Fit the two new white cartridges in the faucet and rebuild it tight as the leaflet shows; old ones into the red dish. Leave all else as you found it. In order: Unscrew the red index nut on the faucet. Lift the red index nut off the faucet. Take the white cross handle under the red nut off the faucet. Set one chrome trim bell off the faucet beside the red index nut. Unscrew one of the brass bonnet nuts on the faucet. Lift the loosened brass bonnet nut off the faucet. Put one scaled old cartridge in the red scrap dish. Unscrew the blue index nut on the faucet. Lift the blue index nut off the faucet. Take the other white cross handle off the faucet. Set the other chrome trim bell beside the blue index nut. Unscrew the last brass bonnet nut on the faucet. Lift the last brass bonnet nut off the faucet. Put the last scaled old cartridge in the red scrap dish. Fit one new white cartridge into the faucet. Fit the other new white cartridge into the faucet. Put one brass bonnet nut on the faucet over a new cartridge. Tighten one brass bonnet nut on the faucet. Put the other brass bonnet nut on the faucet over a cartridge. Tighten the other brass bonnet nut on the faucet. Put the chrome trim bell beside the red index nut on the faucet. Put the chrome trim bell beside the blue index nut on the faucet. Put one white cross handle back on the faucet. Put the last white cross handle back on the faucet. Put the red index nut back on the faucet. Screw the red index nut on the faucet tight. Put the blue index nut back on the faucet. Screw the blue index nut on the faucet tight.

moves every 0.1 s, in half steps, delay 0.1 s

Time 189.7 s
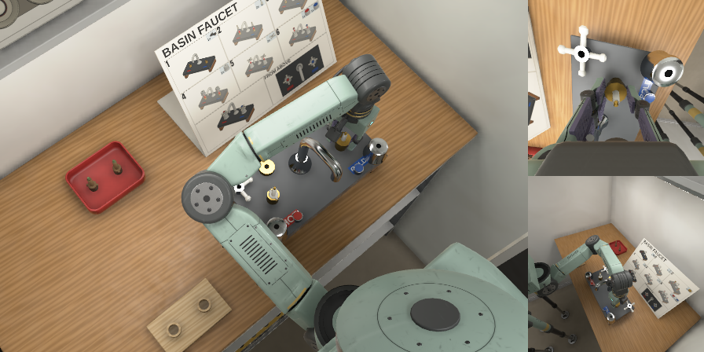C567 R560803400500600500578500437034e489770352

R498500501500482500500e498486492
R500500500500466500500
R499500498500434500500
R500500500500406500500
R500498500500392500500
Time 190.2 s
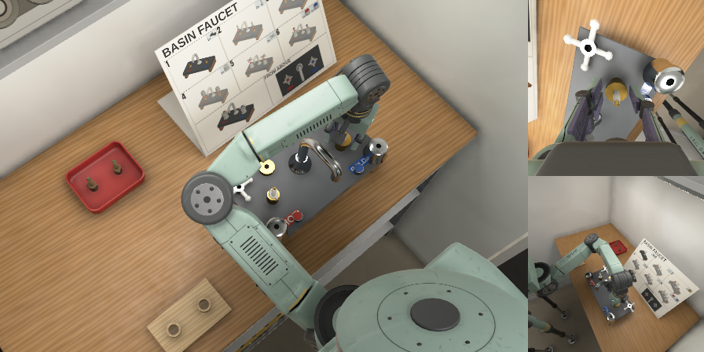C567 R559803400500600500594500467044e488765349

R500498500500388500500
R500500500500386500500e502476486
R500500500500386500500e501490493
R500500500499390498500e498504501
R500500500500388500500e500494496
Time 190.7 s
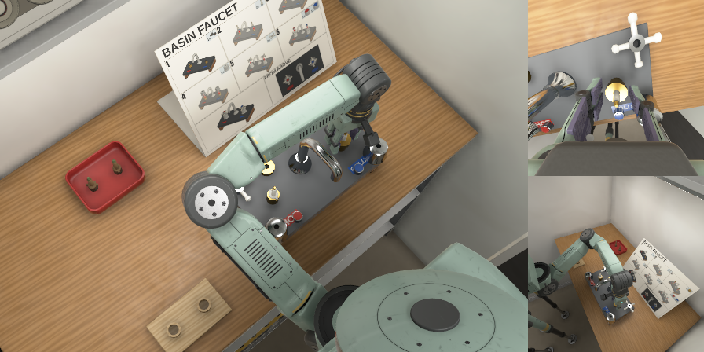C567 R560803400500600500580500560044e489759346

R500500500500386500500e499498498
R500500500500388500500e498504501
R500500500500388500500e498504501
R500500500500390500500e499506503
R500500500500388500500e501494497
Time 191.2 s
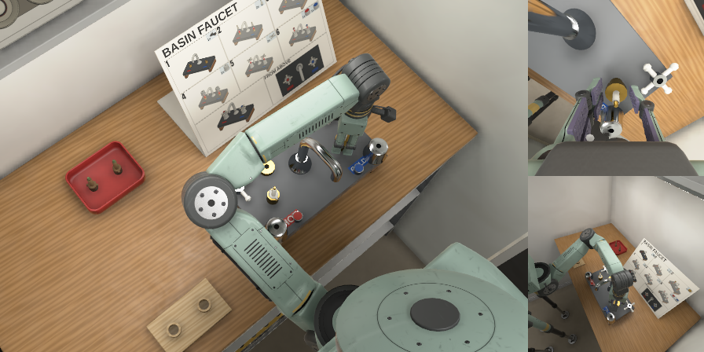C567 R560803400500600500492500600044e489759346

R500500500500388500500e500500500
R500500500500388500500e502498499
R500500500500390500500e501504502
R500500500500390500500e499504503
R500500500500390500500e500498500
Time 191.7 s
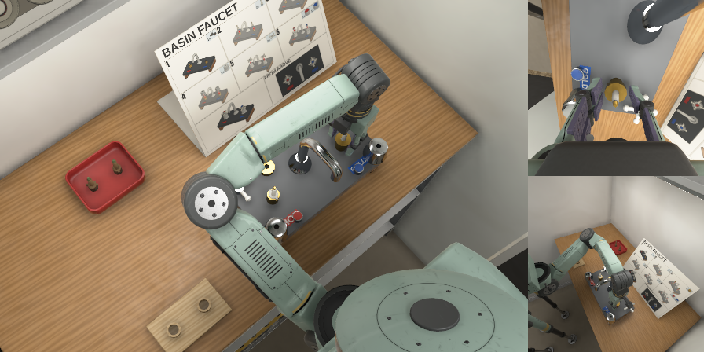C567 R560803400500600500412500548044e489759346

R500500500500390500500e502496499
R500500500500386500500e503494497
R500500500500388500500e499506503
R500500500500388500500e501502502
R500500500500388500500e499504503
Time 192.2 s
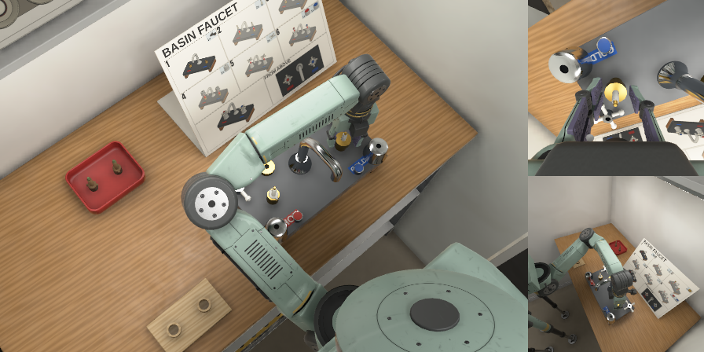C567 R560803400500600500411500453044e489759346

R500500500500386500500e501494497
R500500500500388500500e502496499
R500500500500388500500e505482491
R500500500500390500500e503492497
R500500500500394500500e502488495
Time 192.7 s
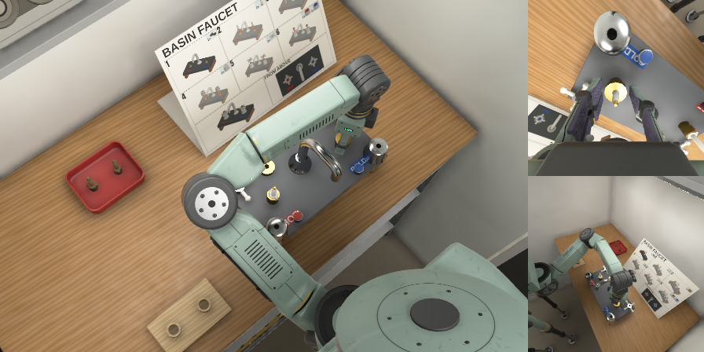C567 R560803400500600501491501400044e490757344

R500502500499432498500
hold
R500498500500496500500
hold
R502500499500500500480
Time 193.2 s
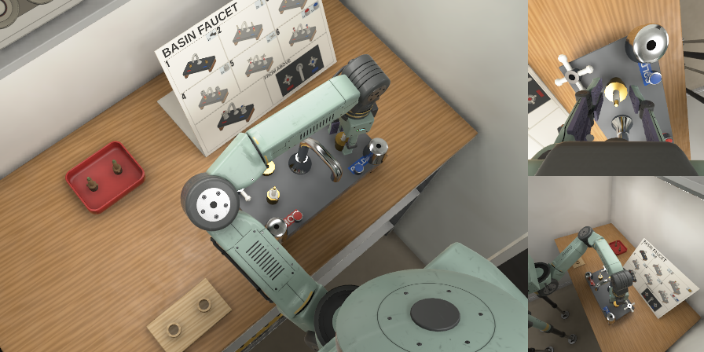C567 R559803400500600500531500405044e490755344

R500500500500502500500
R500500500500506500500
R500500500500516500500
R500500500500532500500
R500500500500566500500
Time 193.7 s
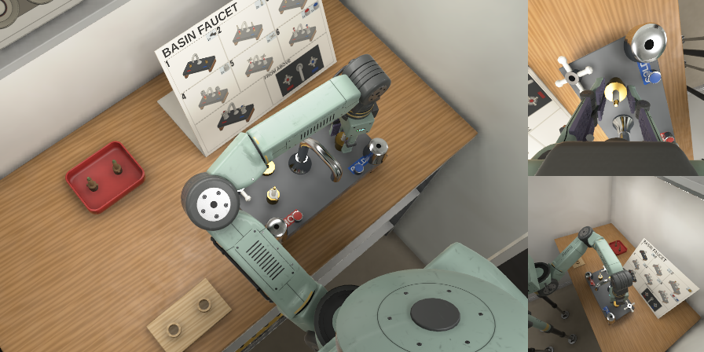C567 R560803400500600500524500403034e489757344

R500500500500594500500e493546523
R500500500500608500500
R500500500500612500500
R500500500500612500500e499526516
R500500500500610500500e500514509
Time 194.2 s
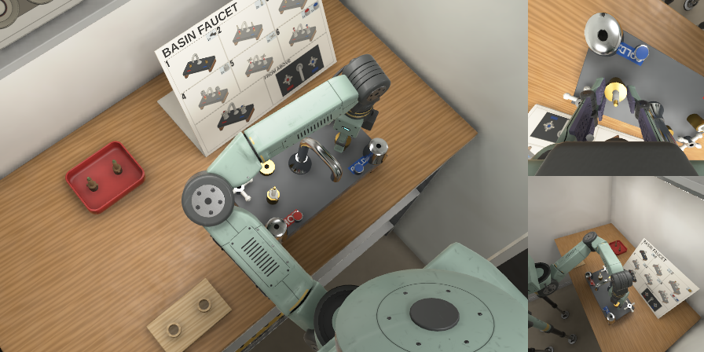C567 R560803400500600500442500419034e488767350

R500500500500610500500e501502502
R500500500500614500500e501502502
R500500500500612500500e500492496
R500500500500612500500e500500500
R499500498500614500500e501494497
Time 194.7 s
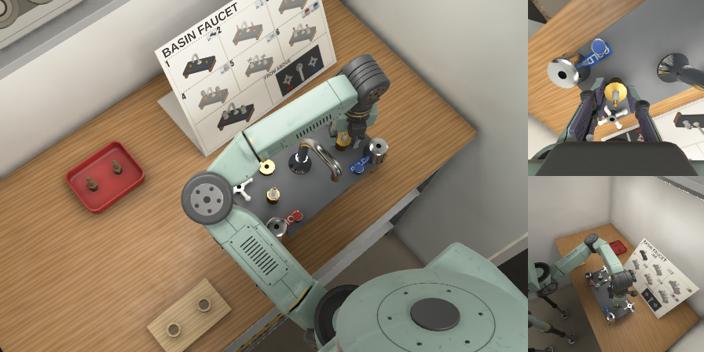C567 R560803400500600500400500503034e488767350

R499500498500614500500
R499500498500612500500e501496497
R499500498500612500500e501502502
R499500498500612500500e501492497
R499500498501612502500e502504504
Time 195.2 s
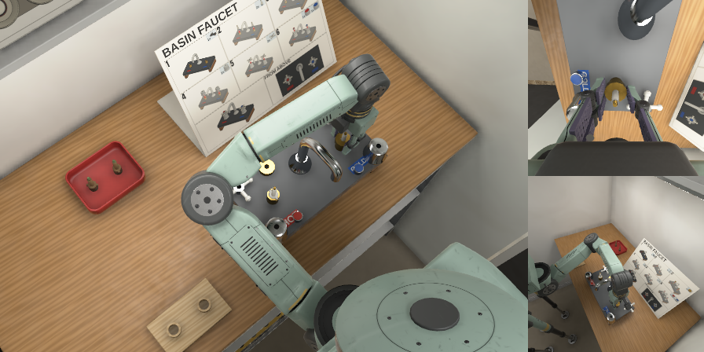C567 R560803400501600500449500586034e488767350

R499500498501612502500e502496499
R499500498500612500500e498506501
R499500498500610500500e499498498
R499500498500614500500e499506503
R497500499501614502500e501494497
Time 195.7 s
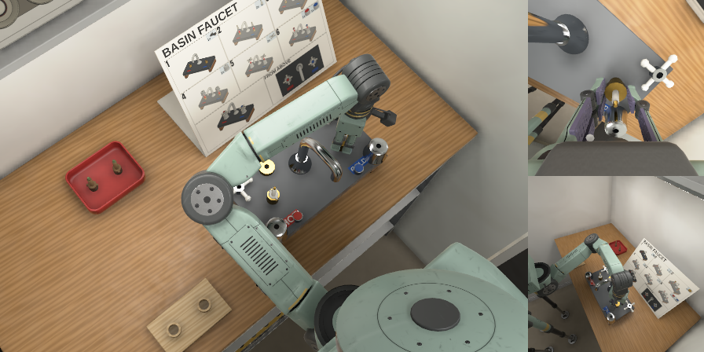C567 R560803400500600500543500590034e488768350

R497500499501614502500e501504502
R497500499500614500500e498498496
R497500499500614500500e499498498
R497500499500612500500e500492496
R498500501500614500500
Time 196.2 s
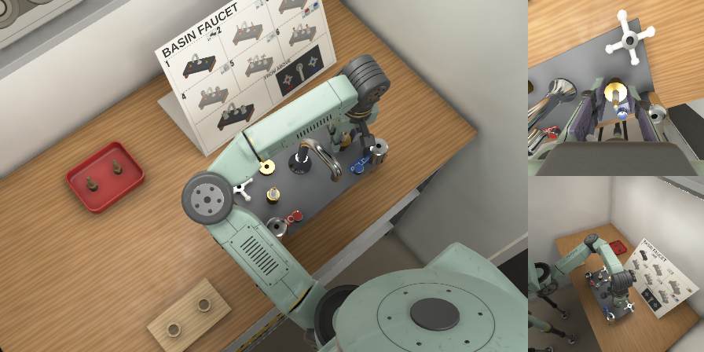C567 R560803400500600500599500513034e488767350

R498500501500612500500e501510506
R498500501500604500500e501502502
R498500501500568500500
R498500501500528500500
hold
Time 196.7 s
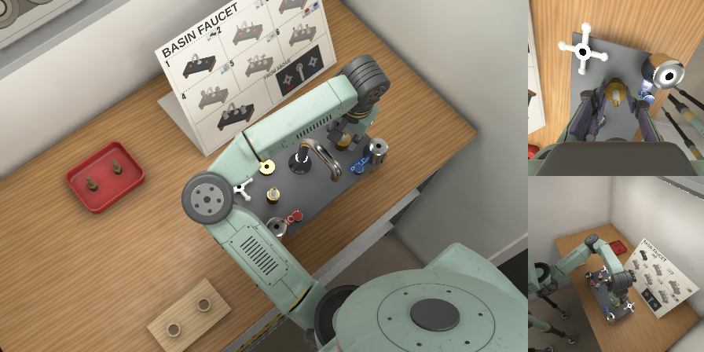C567 R560803400500600500578500438034e488769351

hold
R498500501500498500510
R498500501500496500500
R498500501500484500500
R500500500500466500500
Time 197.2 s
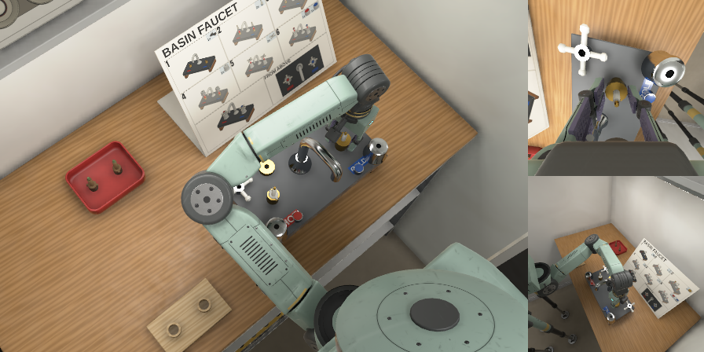C567 R559803400500600500581500441044e488768351

R502500499500434500500
R502500499500408500500
R500500500500394500500
R498500501500390500500
R500500500500390500500e503476488
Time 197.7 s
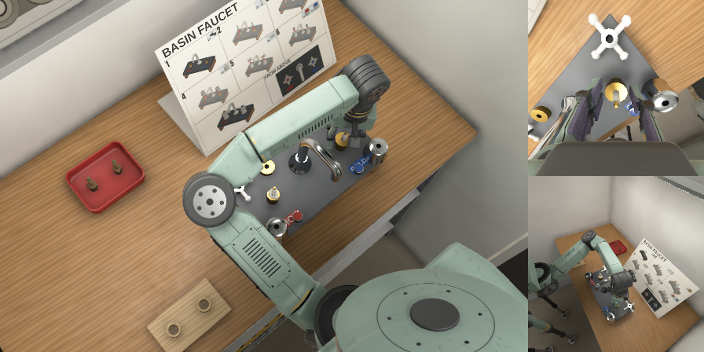C567 R560803400500600500599500514044e489760346

R500500500500390500500e500498500
R500500500500388500500e498502501
R500500500500390500500e499500498
R500500500500390500500e501496497
R500500500500392500500e499506503
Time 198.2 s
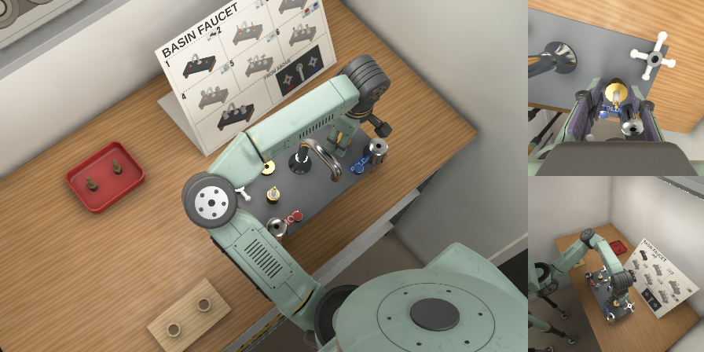C567 R560803400500600500544500590044e489759346

R500500500500390500500e499496498
R500500500500390500500e500500500
R500498500500392500500e499498498
R500500500500392500500e499506503
R500500500500388500500e501496497
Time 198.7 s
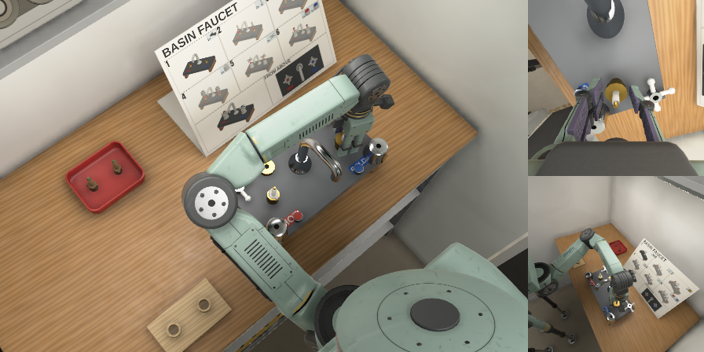C567 R560803400500600500451500587044e489759346

R500500500500388500500e499500498
R500500500500390500500e498504501
R500500500500398500500e502502504
R500500500500434500500
hold
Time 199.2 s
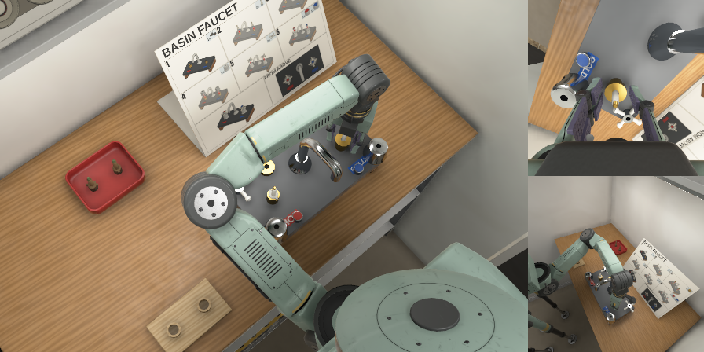C567 R560803400500600500402500519044e489759345

R500500500
hold
R500500500500500500480
R500500500
R500500500500504500500
R500500500500518500500
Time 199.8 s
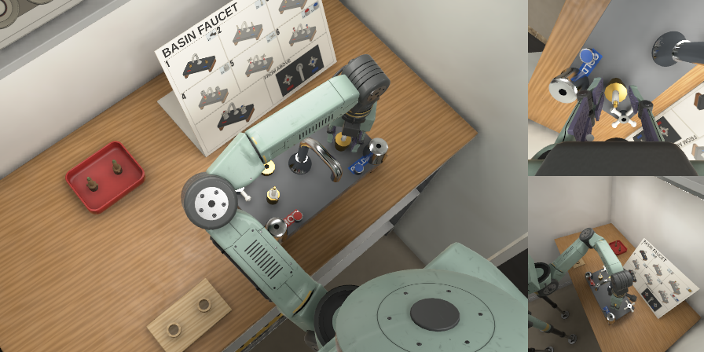C567 R560803400500600500401500517035e489759345

R500500500500534500500
R500500500500564500500
R500500500500592500500
R500500500500608500500
R500500500500610500500e499530516
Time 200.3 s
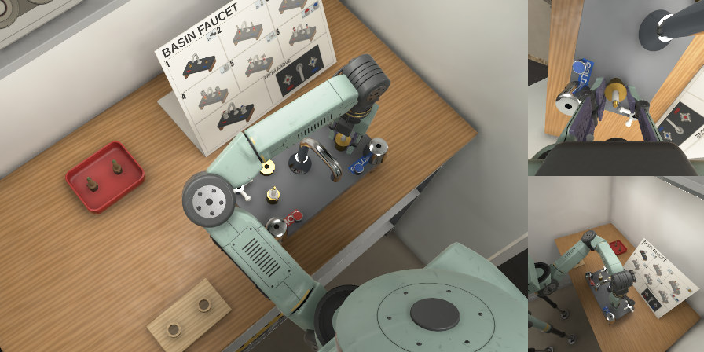C567 R560803400500600500423500564034e488766349

R500500500500610500500e500516509
R500500500500610500500e500500500
R500500500500608500500e500500500
R499500498500608500500e499498498
R499500498500610500500e498504501
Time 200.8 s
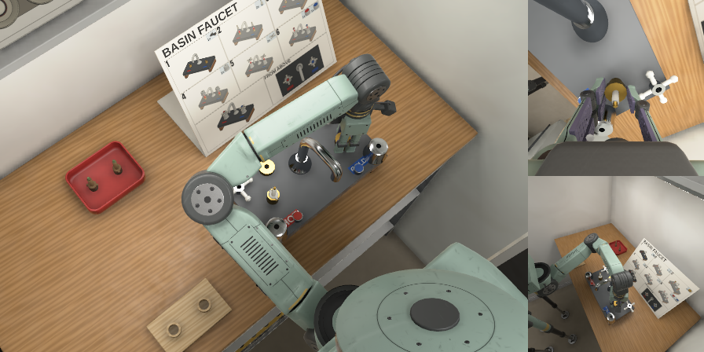C567 R560803400500600500508500600034e488767350

R499500498500612500500e499498498
R499500498500612500500e500502500
R499500498500610500500e499498498
R499500498500612500500e500502500
R498500501500612500500e499498498
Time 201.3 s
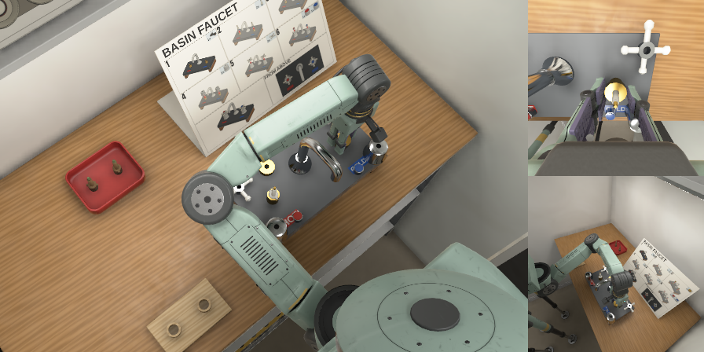C567 R560803399500600500587500549034e488767350

R498500501500612500500e500502500
R499500498501612502500e502494499
R497500499501614502500e501502502
R498500501500608500500
R498500501498570501500
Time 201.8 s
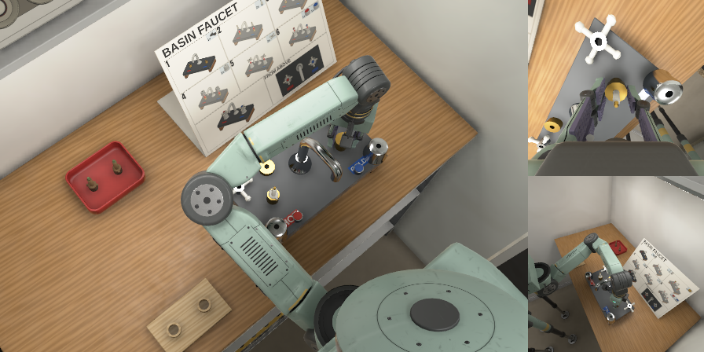C567 R560803400500600500590500456035e488769351

R500500500500530500500
hold
hold
R498500501500502500511
hold
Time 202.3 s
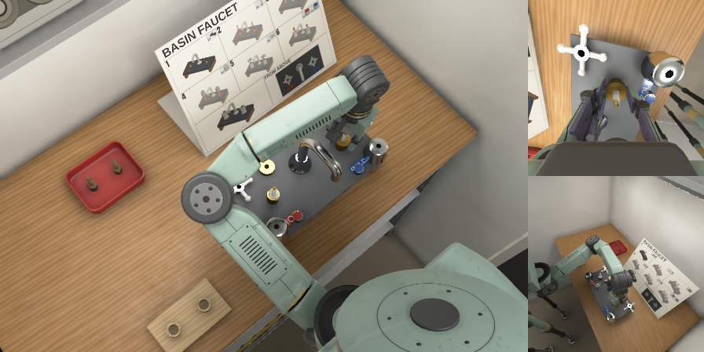C567 R560803400500600500579500438034e488770352

hold
hold
hold
hold
R500488500500498500500
R500468500500492500500
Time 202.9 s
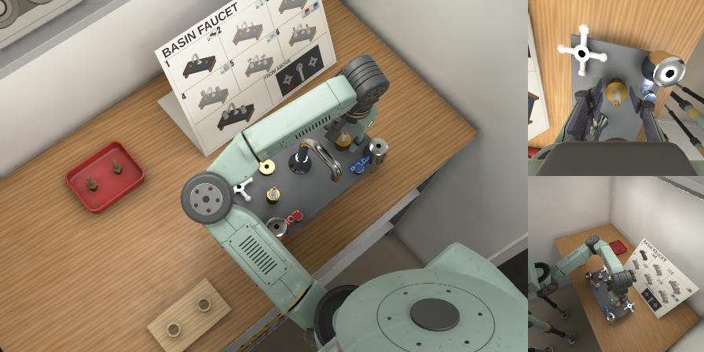C567 R559803400500600500578500437045e488770351

R496442502500480500500
R488422503500462500500e514442483
R466420507500448500500
R438434513500442500500
R417470516500444500500
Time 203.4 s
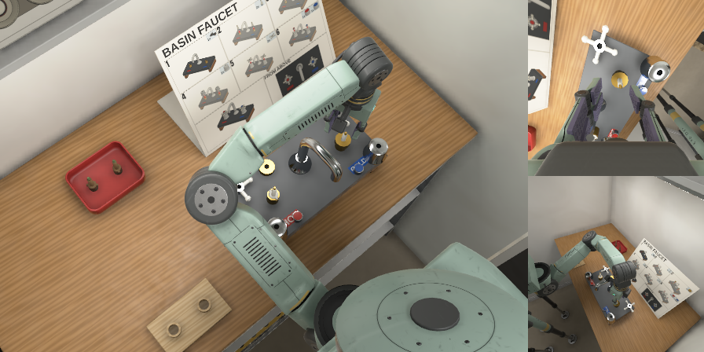C567 R555787401500600500593500463045e490759346

R404502516500444500500
R401522500500444500500
R406528477500446500500
R416530453499444503500
R427530432499444503500
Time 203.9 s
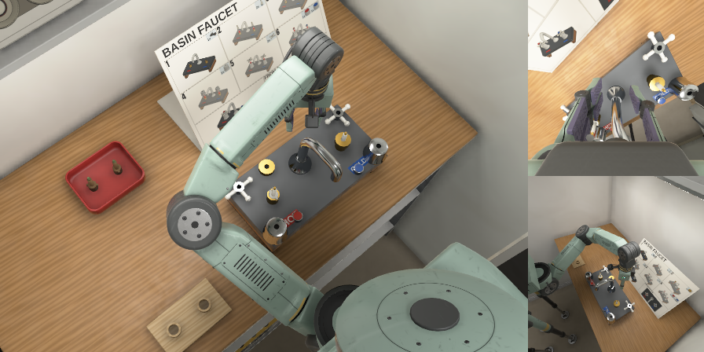C567 R531789400501600500599499512045e479760330

R441536428500444500500e462504403
R449548433500444500500
R464556451498448501500
R481550473497456499500
R494532492499470498500
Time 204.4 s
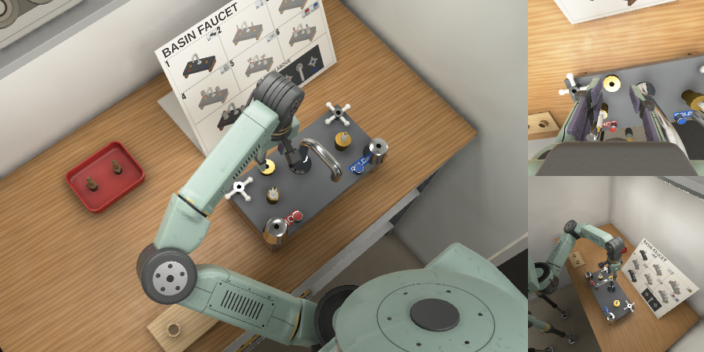C567 R518800385500600500582500557045e471763311

R499514498500486500500
hold
R500500500
hold
R500506500
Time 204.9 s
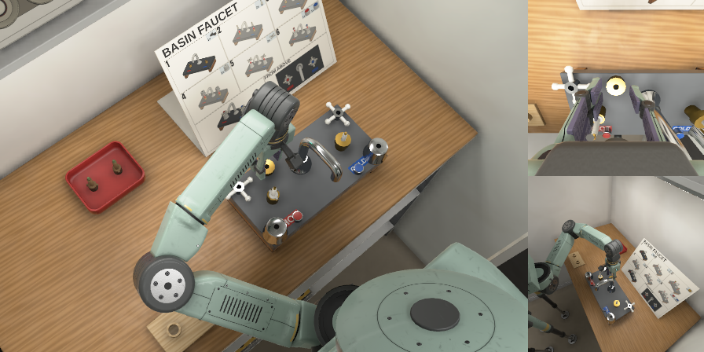C567 R518803385500600500577500564045e471763310

R500518500
R500526500
R500526500
R500520500
hold
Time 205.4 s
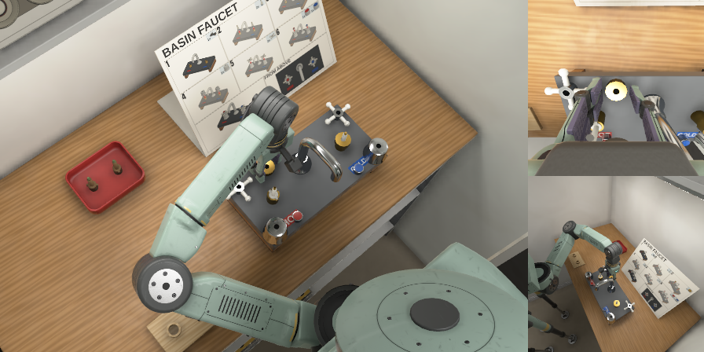C567 R518809385500600500577500564045e470765310

hold
hold
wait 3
R500500500500500500479
hold
hold
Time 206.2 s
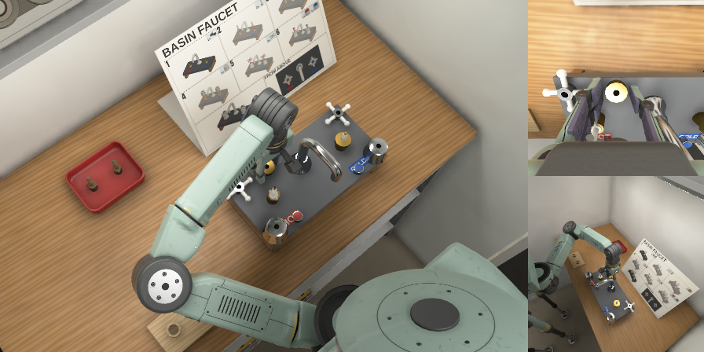C567 R517809385500600500577500564037e470765310

hold
hold
hold
hold
hold
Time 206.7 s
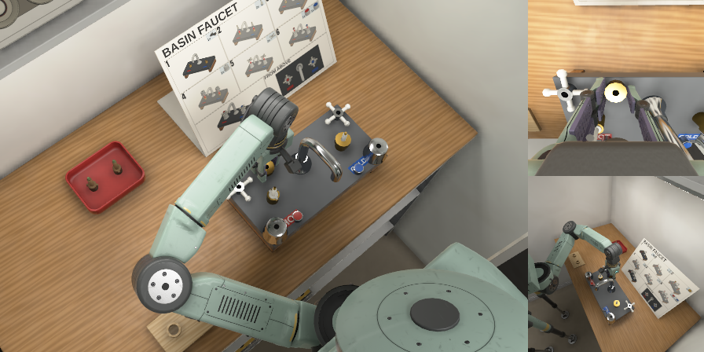C567 R517809385500600500577500564034e470765310

R500494500500492500500
R500482500500476500500
R500468500500450500500
R500460500500420500500e515464493
R501452497500400500500e516464491
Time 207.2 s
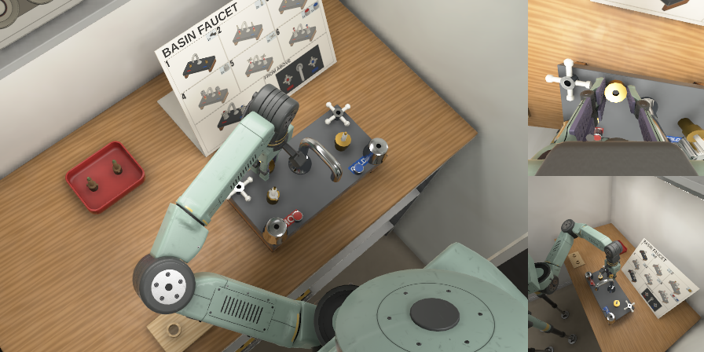C567 R517803385500600500551500586034e472760308

R501448493500392500500e510476493
R503446488500390500500e511476491
R504448480500390500500e510476484
R506454471500390500500e508482479
R508464461500388500500e501492473
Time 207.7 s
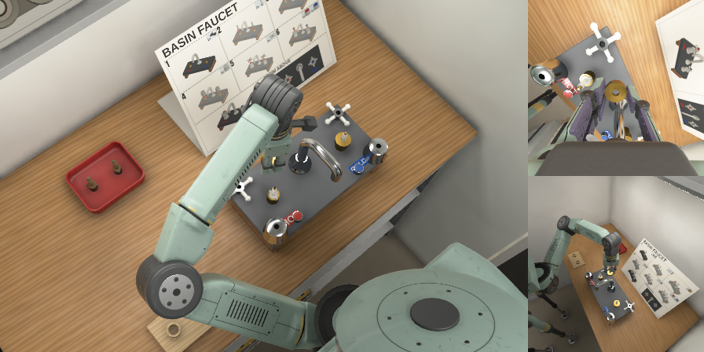C567 R518790380500600500458500591034e475753305

R509478452499388498500e503488459
R509490447499388498500e502490453
R511502451498392501500e499500459
R509510458498394501500e496506467
R505518473499416498500e493514481
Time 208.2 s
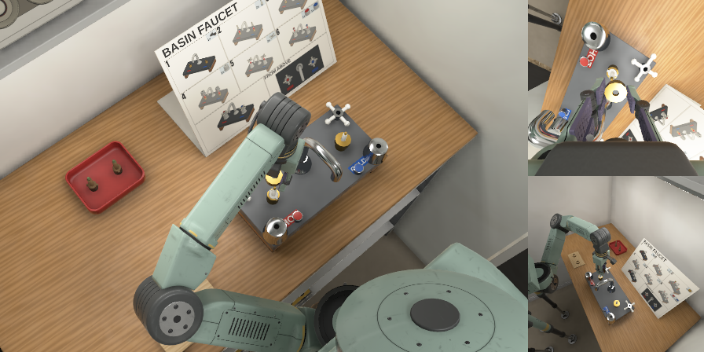C567 R521788368499600500402499517034e475752295

R502524486499448498500e492514488
R500524496499476498500
hold
hold
hold
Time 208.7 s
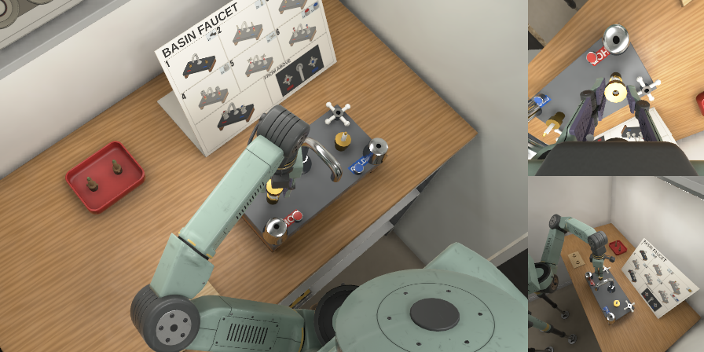C567 R521792367500600500400500492034e474754293

R501502502
R501508502
R501518502
R500526500
R500532500
R500532500
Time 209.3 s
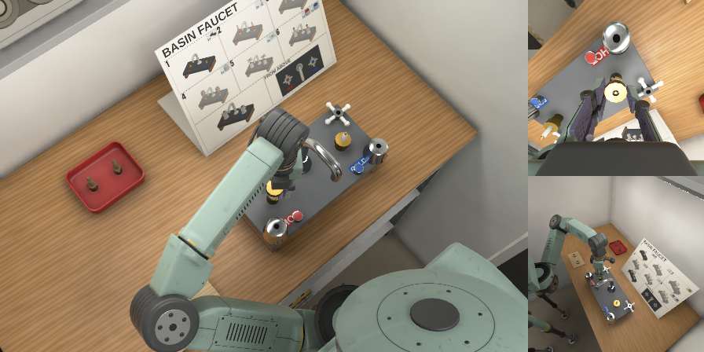C567 R521797367500600500400500492034e473756293

R500530500
R499528498
R499518498
R500506500
hold
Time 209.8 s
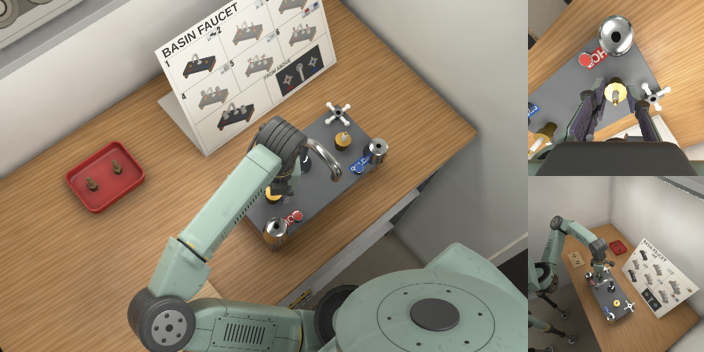C567 R521802367500600500400500492034e472758293

hold
R500504500500502500500
R500504500500504500500
R500504500500516500500
R500504500500534500500
R500504500500564500500
R500504500500590500500
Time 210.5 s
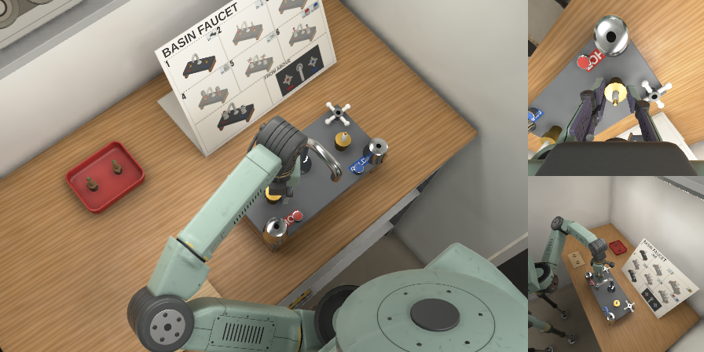C567 R521802367500600500400500509034e470762295

R500506500500606500500e486536522
R500506500500610500500e495512509
R502506499500612500500e498504501
R502506499500610500500e499504503
R501506497500610500500e499506503
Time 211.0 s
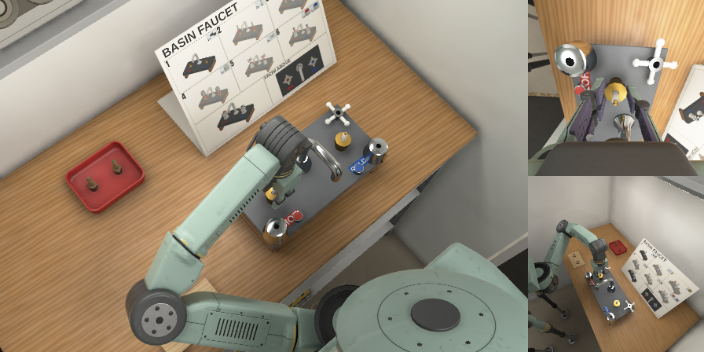C567 R521802367500600500447500585034e468767298

R501506497500610500500e499506503
R501506497501610502500e499506503
R501504497500610500500e501498497
R501504497498610501500e502492495
R501504497498610501500e499504503
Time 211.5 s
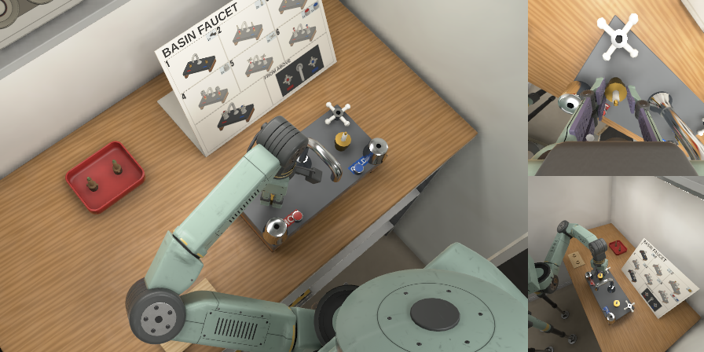C567 R521802367500600501539499592034e468767298

R499504498498610501500e499502503
R499504498498610501500e500498500
R499504498500608500500e499500498
R499504498500610500500e500502500
R499504498501608502500
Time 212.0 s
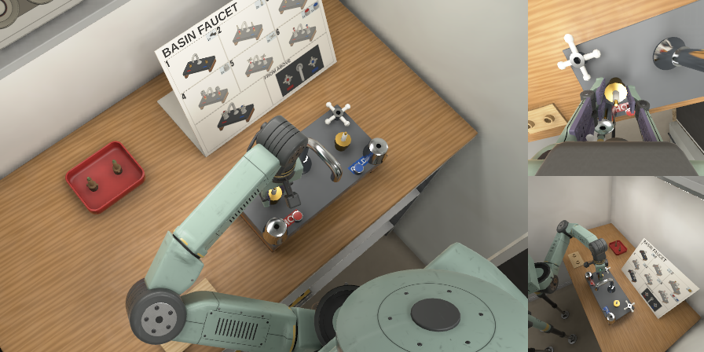C567 R521803367501600500598499521034e468767298

R499504498501602502500e495516509
R499504498498568501500e500500500
R499504498498528501500
hold
hold
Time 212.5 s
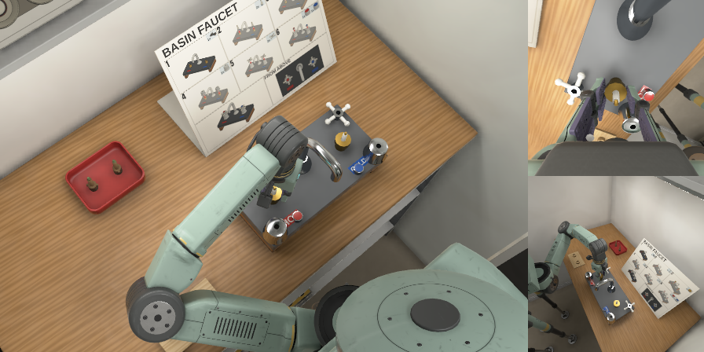C567 R521803367501600500593500464034e467769299

R499504498498498501510
R499504498498496501509
R499504498501484502500
R500500500501466502500
R500500500500434500500e515458475
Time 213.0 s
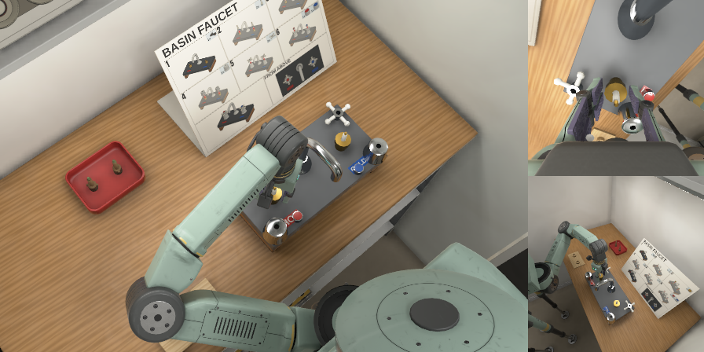C567 R521803367500600500596500471043e468767298

R500500500500408500500
R499498498500392500500e520452471
R500498500500388500500e512474483
R501500502502388499500e504492494
R500500500502386499500e499502498
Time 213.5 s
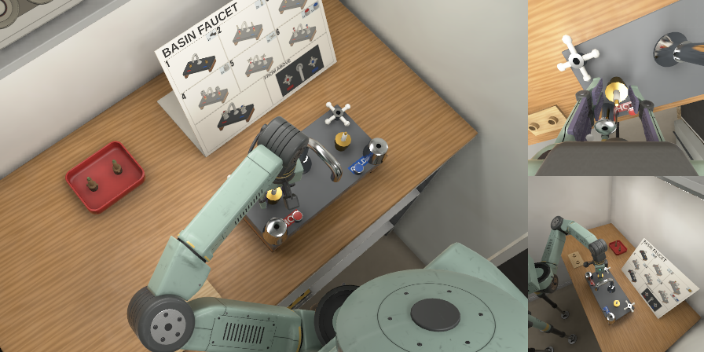C567 R521803367500600500590501543043e471758293

R500498500500388500500e497502499
R500500500500388500500e502498499
R500500500500390500500e502498499
R500500500500388500500e499502503
R500500500500386500500e498502501
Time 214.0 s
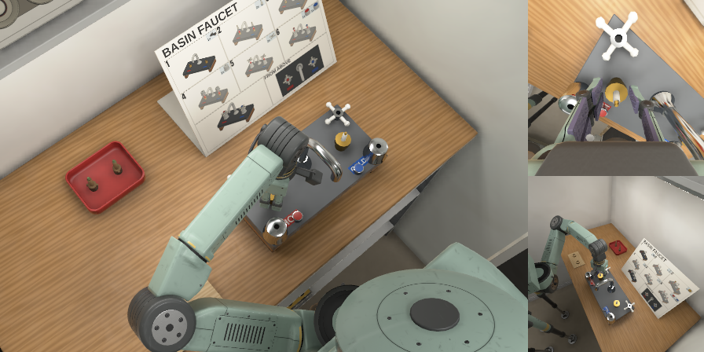C567 R521803367500600500503500600043e472758293

R500500500500386500500e501498497
R500500500500388500500e502496495
R500500500500388500500e498502501
R500500500500390500500e494510505
R500500500500388500500e495508504
